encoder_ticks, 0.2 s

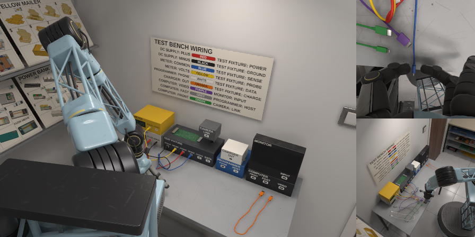R joints -38 61 -30 127 96 23 32, 513 65 33, -1 -5 -100, -29 -95 5, 22, tips 0 -24 158, 30 123 158, 0 22 160, -30 123 158. Torso joints 677. Base. Camera -403 -237 975, 85 12 -52, 15 -99 2
1613,2743,1707,3493,3139,2315,2417,22,0,-24,158,30,123,158,0,22,160,-30,123,158,677,0,0,2048

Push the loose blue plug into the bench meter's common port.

1613,2780,1711,3476,3196,2322,2372,22,0,-25,158,30,125,157,0,22,161,-30,125,156,677,0,0,2048
